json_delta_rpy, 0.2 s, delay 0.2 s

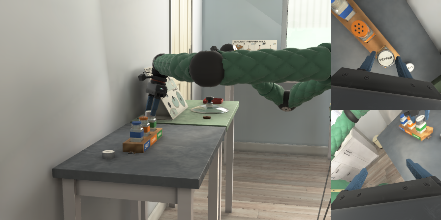R 650 -47 1006, -9 87 -49, 91 -13 -39, 110. L 879 222 873, 19 20 -96, 71 -70 0, 56. Camera 112 1831 1188, 39 -90 -17, -92 -40 -1

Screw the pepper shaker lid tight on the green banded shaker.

{"right": {"position": {"x": 0.0, "y": 0.1, "z": 0.0}}, "left": {"position": {"x": 0.3, "y": 0.9, "z": -0.7}, "rotation": {"roll": -5.2, "pitch": 4.1, "yaw": 4.9}}}
